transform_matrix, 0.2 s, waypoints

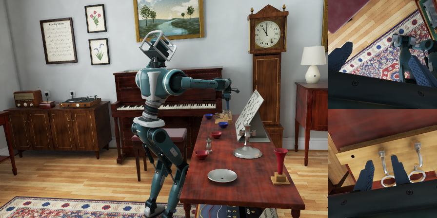R 588 -169 93, 2 -2 -100, -70 -71 0, 34. L 299 379 244, 0 -1 -100, -6 -100 1, 110. Base. Camera -1035 -1795 592, 51 83 -21, 84 -54 -6
right matrix: 0.714 -0.700 0.023 0.588 -0.699 -0.715 -0.017 -0.169 0.028 -0.004 -1.000 0.093; gripper: 0.034
left matrix: 0.998 -0.058 -0.004 0.299 -0.058 -0.998 -0.011 0.379 -0.003 0.011 -1.000 0.244; gripper: 0.110
base: 0.000 0.000 0.000

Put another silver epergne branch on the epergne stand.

right matrix: 0.715 -0.699 0.023 0.593 -0.699 -0.715 -0.017 -0.175 0.028 -0.004 -1.000 0.077
left matrix: 0.998 -0.058 -0.004 0.299 -0.058 -0.998 -0.010 0.379 -0.003 0.011 -1.000 0.244
